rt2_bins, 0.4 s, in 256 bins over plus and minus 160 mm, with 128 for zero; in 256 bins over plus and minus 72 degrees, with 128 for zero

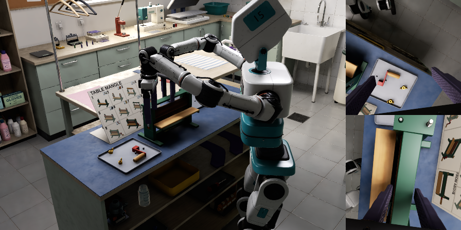R 520 -111 204, 0 0 -100, 79 -61 0, 50. L 537 257 289, 0 0 -100, 0 100 0, 128. Base. Camera 258 1543 922, 13 -89 -44, -99 -13 -2

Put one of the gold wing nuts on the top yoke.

0 127 131 146 129 128 131 156 128 128 128 128 128 128 0 128 128 128
